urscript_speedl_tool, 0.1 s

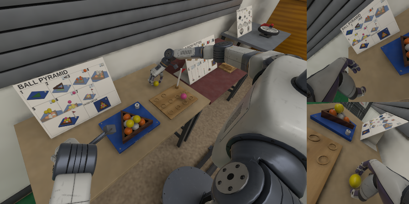R 58 670 809, 0 100 0, -89 0 -45, 49, tips 15 15 124, 23 79 126, 6 79 126, -9 40 66, -22 39 60. L -216 498 180, 0 100 0, 80 0 -60, 50, tips 15 -14 124, 23 -79 125, 6 -79 125, -10 -40 66, -21 -39 60. Base. Camera 691, 4 74 67, 100 -6 0

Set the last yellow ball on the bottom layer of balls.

speedl(in_tool([0.000, 0.000, 0.000, 0.00, 0.00, 0.00]), a=5) # right
rq_move(127) # right
set_thumb([-0.001, 0.024, 0.000]) # right
set_index([0.002, -0.023, 0.000]) # right
set_middle([0.000, -0.030, 0.000]) # right
set_ring([0.000, 0.000, 0.000]) # right
set_little([0.000, 0.000, 0.000]) # right
speedl(in_tool([0.000, 0.000, 0.000, 0.00, 0.00, 0.00]), a=5) # left
rq_move(122) # left
set_thumb([0.000, 0.000, 0.000]) # left
set_index([0.000, 0.000, 0.000]) # left
set_middle([0.000, 0.000, 0.000]) # left
set_ring([0.000, 0.000, 0.000]) # left
set_little([0.000, 0.000, 0.000]) # left
set_base([0.000, 0.000, 0.00])
